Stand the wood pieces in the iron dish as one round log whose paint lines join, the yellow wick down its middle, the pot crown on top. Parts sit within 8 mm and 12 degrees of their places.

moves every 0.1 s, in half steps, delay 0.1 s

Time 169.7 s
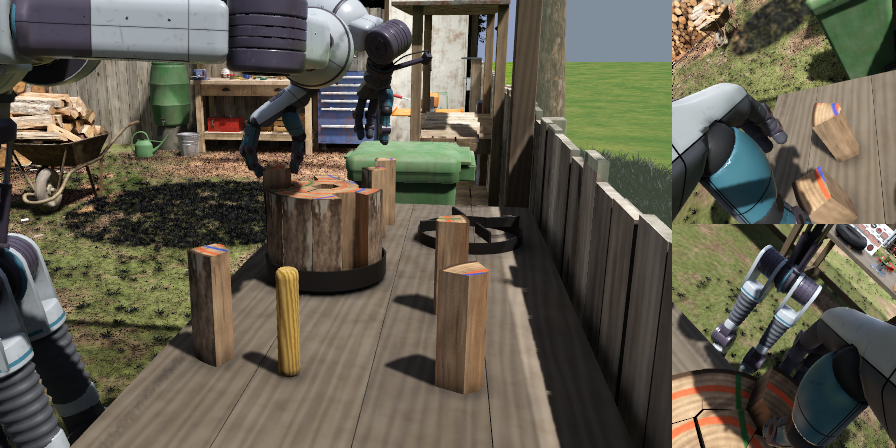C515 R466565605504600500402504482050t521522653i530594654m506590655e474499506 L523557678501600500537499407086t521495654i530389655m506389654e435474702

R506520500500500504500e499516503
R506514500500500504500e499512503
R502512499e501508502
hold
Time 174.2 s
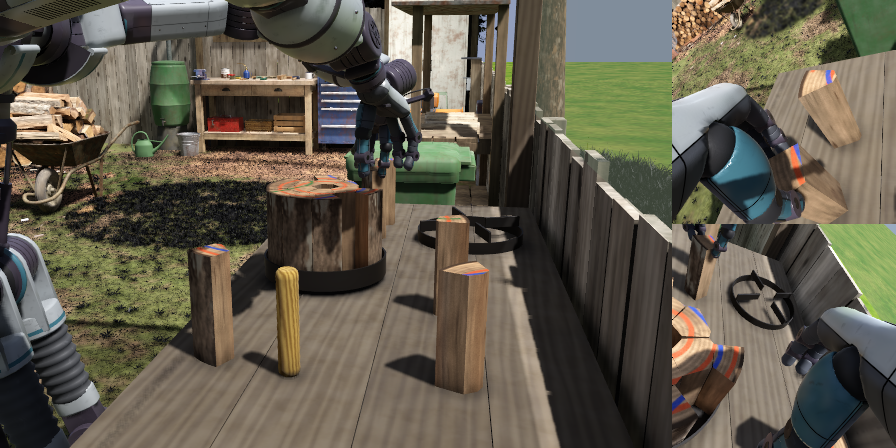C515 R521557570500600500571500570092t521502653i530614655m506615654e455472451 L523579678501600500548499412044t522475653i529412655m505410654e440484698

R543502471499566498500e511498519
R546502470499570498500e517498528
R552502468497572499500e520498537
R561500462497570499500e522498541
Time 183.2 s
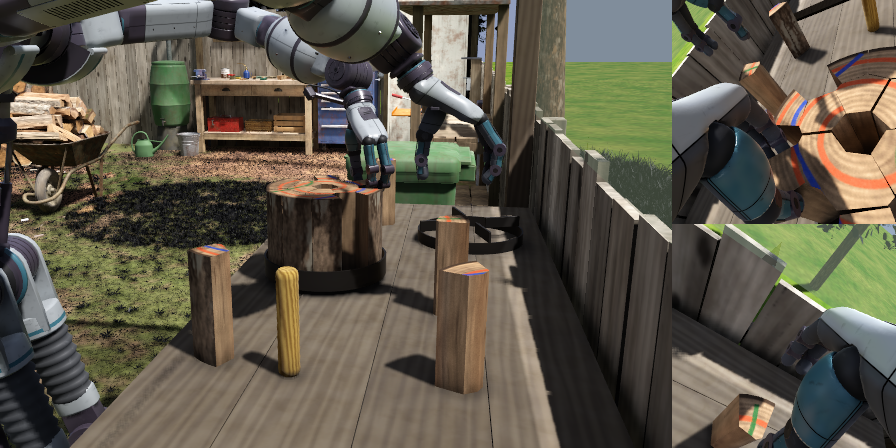C515 R550557551500600500598500482092t521502653i530614655m506615654e461472462 L516575615502600502453499588044t521476653i529412655m506410654e427485711

Lt495516499i499488500m500488500
L500502500t498508500i500494500m500496500
R500500500 Lt501495500i500501500m500502500
Lt501491500i501504500m500504500
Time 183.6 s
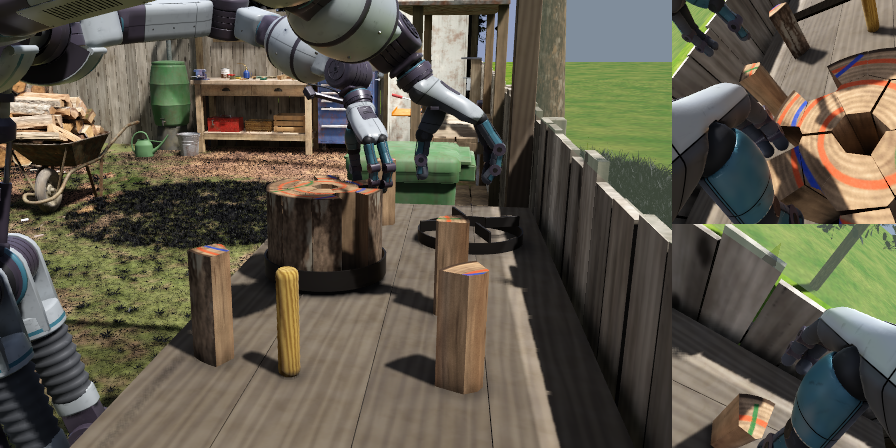C515 R550557551500600500598500482092t521502653i530614655m506615654e461472462 L515575615502600502453499588071t516490652i529399655m505398654e427485711

Lt501492500m500504500
Lt501495500
Li500501500
hold
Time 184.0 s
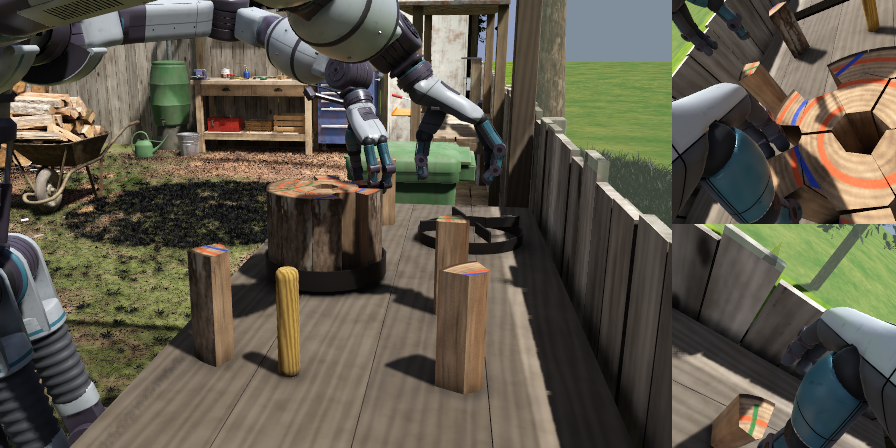C515 R550557551500600500598500482092t521502653i530614655m506615654e461472462 L516575615502600502453499588058t517481652i530403655m506402655e427485711

hold
hold
R500512500t500506500i500496500m500496500 L500486500t504505501i500496500m500497500
R500528500t500507500i500495500m500495500 L500470500t504508501i500493500m500494500
R500548500t500507500i500495500m500495500 L500444504t503511501i500490500m500491500e488474507
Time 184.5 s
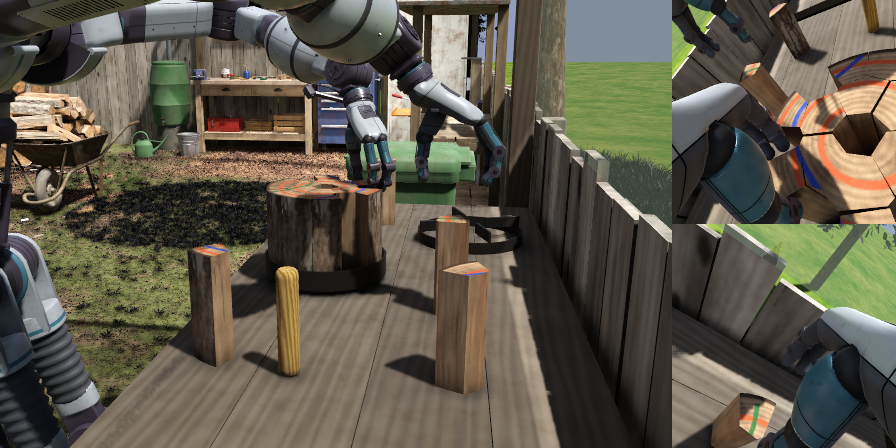C515 R550559551500600500598500482087t521505653i530612654m506613654e461473462 L516573615502600502453499588061t519482653i530401655m505401655e427485711

R500562500t500506500i500494500m500495500 L499426513t501511500i500489500m500489500e481468511
R500566500t500505500i500495500m500495500 L499420537e468474523
R498566501t500505500i500495500m500495500e509530507 L495430562e456486531
R500550500t500505500i500495500m500495500 L495446589498500501500e442498539
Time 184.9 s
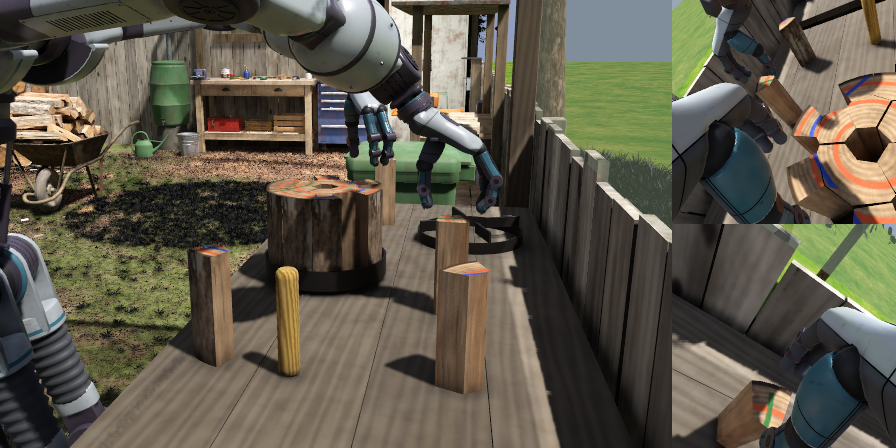C515 R550572551500600500598500482073t521512653i530605654m506606654e463480463 L515558620502600502453499588084t521494653i530389655m505389655e422480714

R501528502i500495500m500495500 L494456609e436506541
R498516501t500504500i500495500m500495500 L491478619499498503500e437514538
Rt500504500i500495500m500495500 L491496619499498503500e442518534
Rt500504500i500495500m500495500 L495496608e448514528
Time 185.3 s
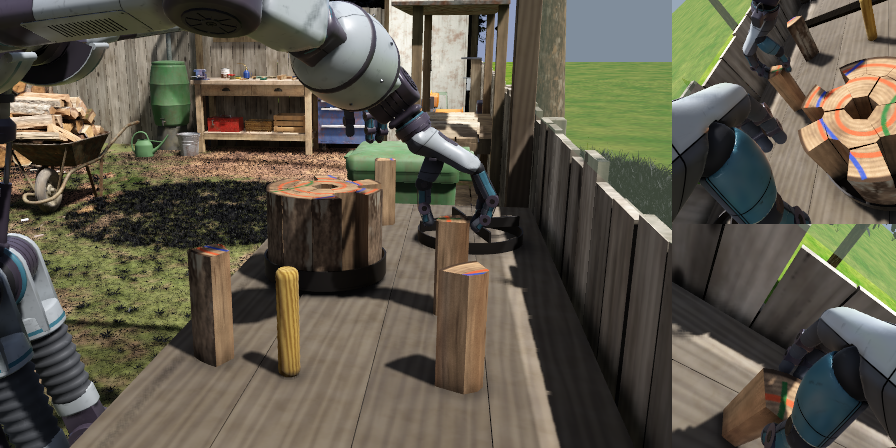C515 R550579551500600500598500482062t521517653i530599654m506600655e464483465 L513551643501600500453500588085t521495653i530389655m505389654e409481723

R502500499t500503500i500495500m500495500 L496500591e460510519
Rt500504500i500495500m500499500 L496502563
Ri500495500m500501500 L498500539
Rt500499500i501500500m500499500 L498502518
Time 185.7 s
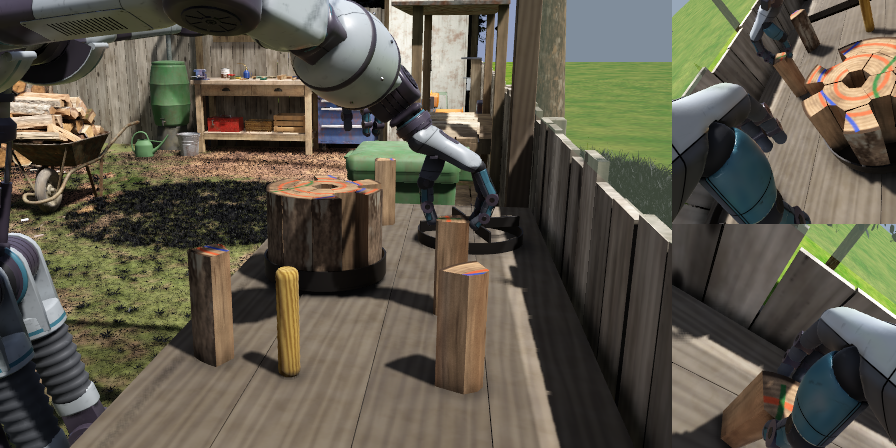C515 R551578551500600500598500482054t521521653i530593655m506596655e464483465 L512550661502600500453501588085t521495653i530389655m505389654e400483727

Rt501511499i500492499m500495499
Rt502525496i499484497m500490498 L502498499
Rt503535492i499478495m500488497
Rm500488497
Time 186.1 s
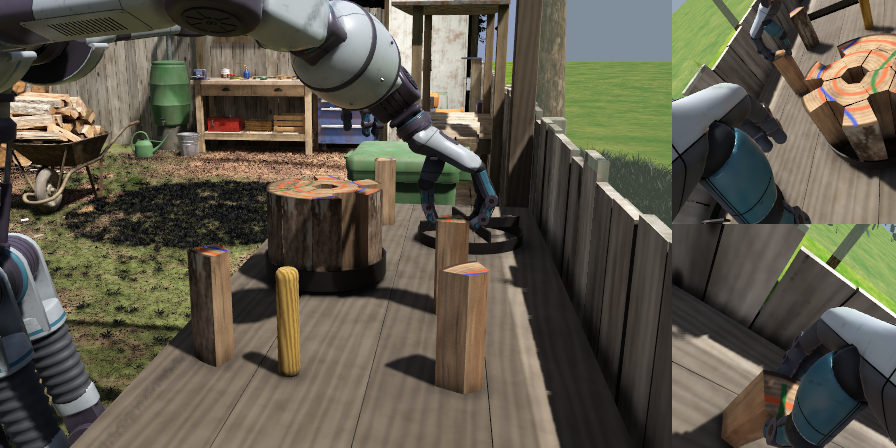C515 R551578551500600500598500482050t521523653i530592654m506595654e464483465 L512551662501600500452500588085t521495653i530389655m505389654e399484728

Rt503534491i500476494m500486497
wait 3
R498488501
R498472501
R499442503500498500500
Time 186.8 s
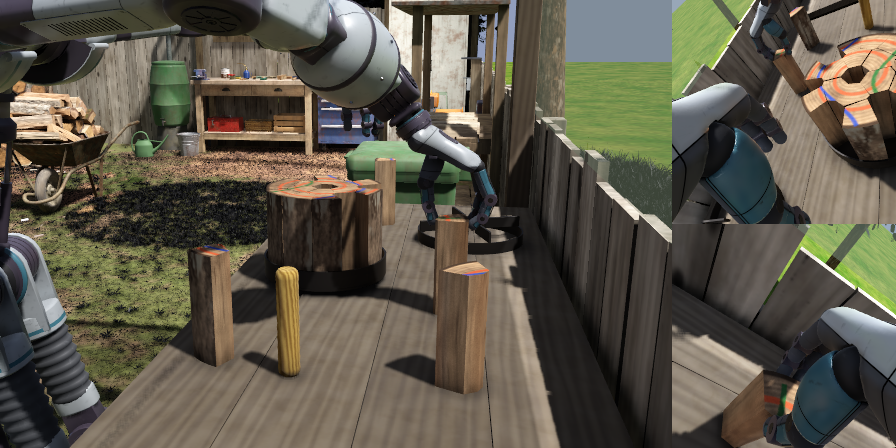C515 R550577551500600500598500482049t522523653i530591654m505594655e464483465 L512551662501600500452500588085t521495653i530389655m505389654e399484728

R496416506500496500500
R488394513500488500500e486444486
R480382520500480500500e481436484
R469378533500472500500e479440482
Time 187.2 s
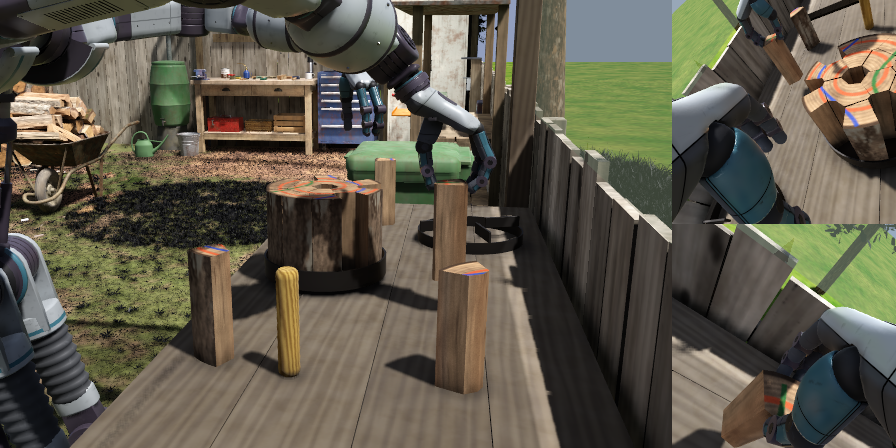C515 R549559553500600500599500488049t522523653i530591654m505594655e462475462 L512551662501600500452500588085t521495653i530389655m505389654e399484728

R462380546500464500500e479444484
R451398557500454500500e482454487
R442410568501448502500e484464491
R433420578501446502500e489470500
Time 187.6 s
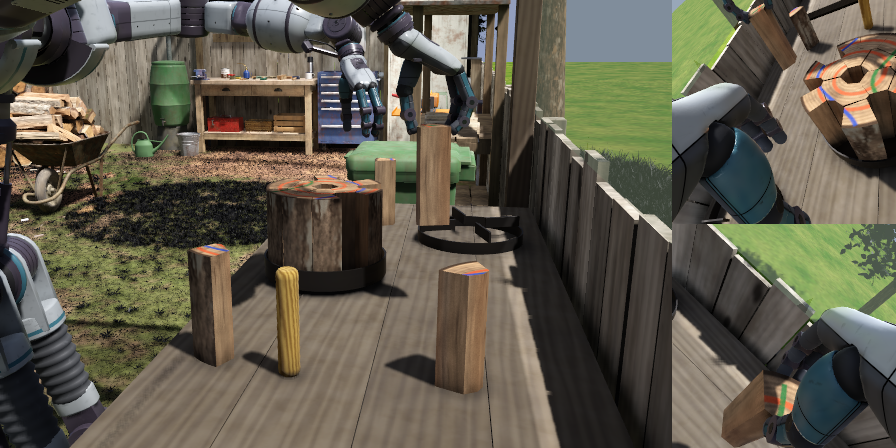C515 R539536563501600499599499517049t522523653i530591654m505594655e457463459 L512551662501600500452500588085t521495653i530389655m505389654e399484728

R426432587500446500500t502535490m501486496e496476508
R419458592501444502500e506490517
R418466596501444502500e509494524
R417472599501446502500e514498533
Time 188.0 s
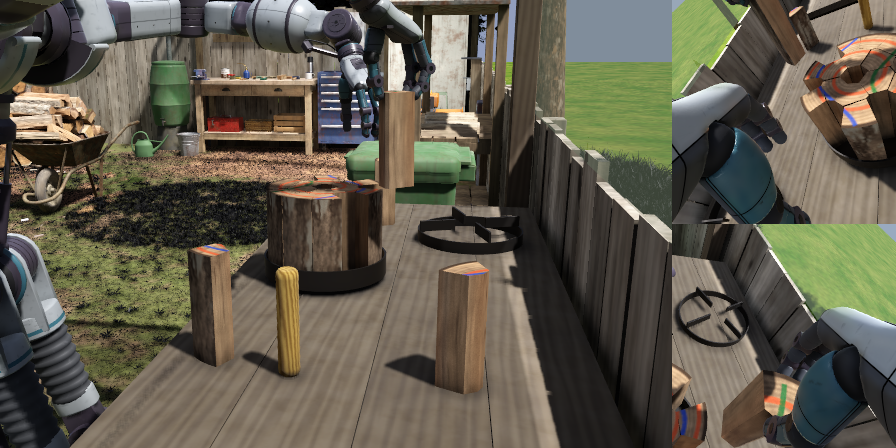C515 R525524579501600499586500551049t522523653i531591655m506595655e456458460 L512551662501600500452500588085t521495653i530389655m505389654e399484728

R414486600501446502500e521506539
R414494600501444502500e526514546
R415492600501444502500e527516554
R414492602501446502500e529520562
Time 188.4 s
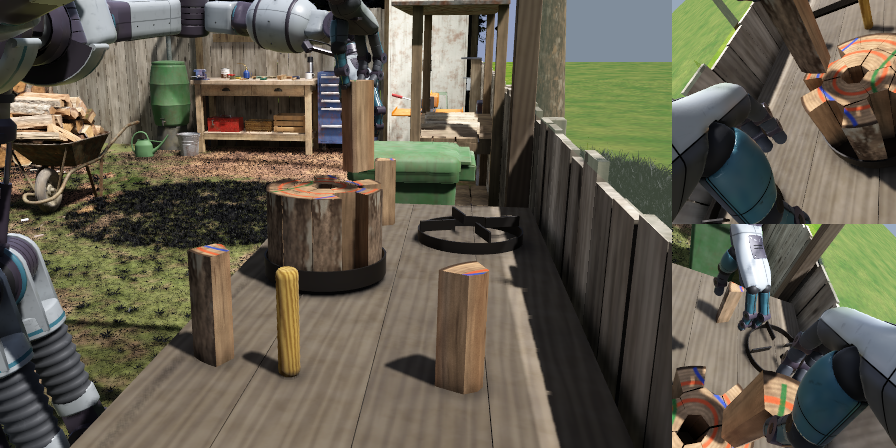C515 R505519602502600498555501584049t522523653i531591655m506595655e460458468 L512550662501600500452500588085t521495653i530389655m505389654e399484728

R414496600501446502500e532526569
R417496599501446504500e530528574
R422500593501448502500e527530579
R431520579501454502500e525540572
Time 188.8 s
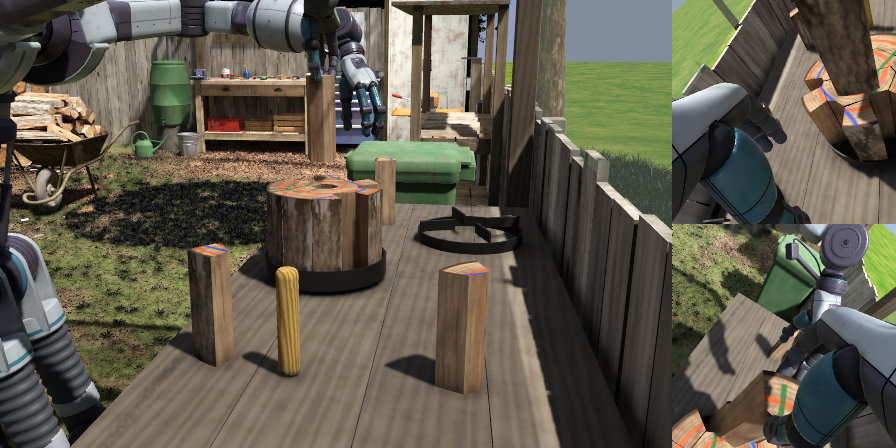C515 R487518623502600498517501598049t522523653i531591655m506595655e467462483 L512550662501600500452500588085t521495653i530389655m505389654e399484728

R448544560501462502500e524554559
R468570540501466502500e522566543
R481596522501466502500e518580532
R491614510501470502500e514588520
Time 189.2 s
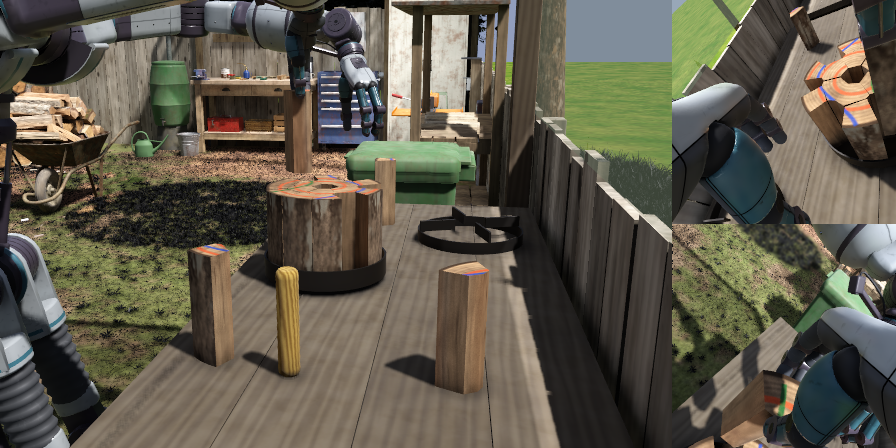C515 R477530635502600498488502599049t522523653i531591655m506595655e472472496 L512551663501600500452500588085t521495653i530389655m505389654e399484728

R499616503500476500500e509584514
R499610498500486500500e505574509
R497590499500492500500e504556505
R500556500e501530502
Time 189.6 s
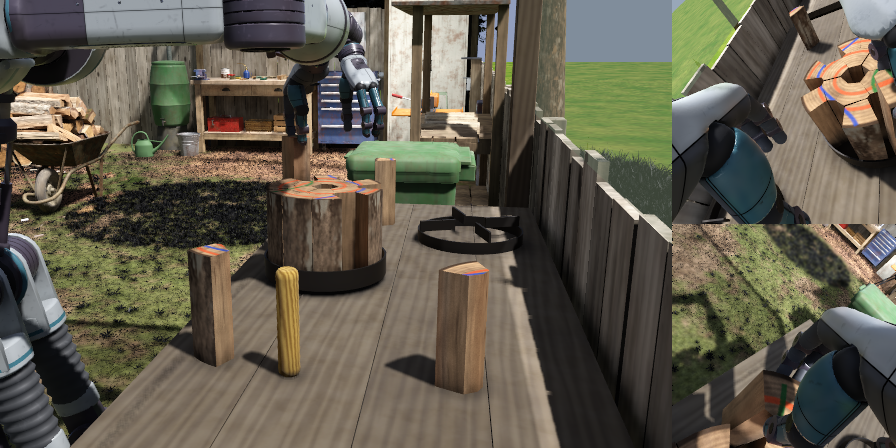C515 R476555636501600499473502596049t521523653i531591655m506595655e474491500 L512551662501600500452500588085t521495653i530389655m505389654e399484728

R498536501
R500514500
hold
hold
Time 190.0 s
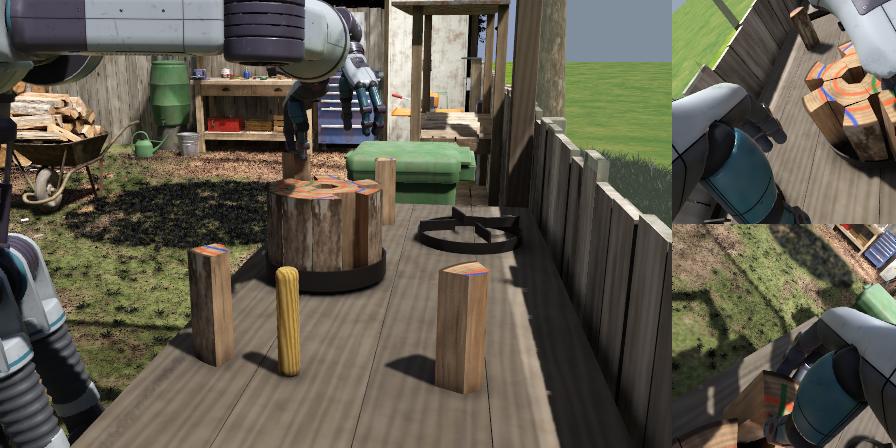C515 R476561636501600499472502596049t521523653i531591655m506595655e474496501 L512550662501600500452500588085t521495653i530389655m505389654e399484728

hold
R502500499498500501500
R501502497497498499500
R503504490495498498500
